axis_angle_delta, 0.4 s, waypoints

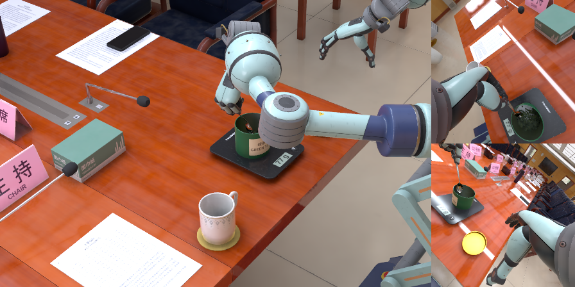R 465 -74 965, -1 0 -100, 97 26 -1, 96, tips 15 -21 117, 21 115 119, 4 116 120, -13 115 117. L 587 269 957, 2 -39 -92, 1 -92 39, 0, tips 16 -41 124, 19 -52 125, 7 -45 63, -10 -44 56. Camera -331 1417 2041, 51 -59 -63, -78 -62 -5

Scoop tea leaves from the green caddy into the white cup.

right position: 0.0 0.0 0.0; thumb: 0.0 -0.1 0.0; index: 0.0 0.0 0.0; ring: 0.0 -0.1 0.1
left position: -0.4 -1.1 -4.8; rotation: 0.86 -0.51 0.04 0.5; gripper: 0.0; thumb: 0.4 -1.8 -0.7; index: 0.1 1.8 -0.8; middle: 0.0 0.1 0.0; ring: 0.0 0.0 0.0
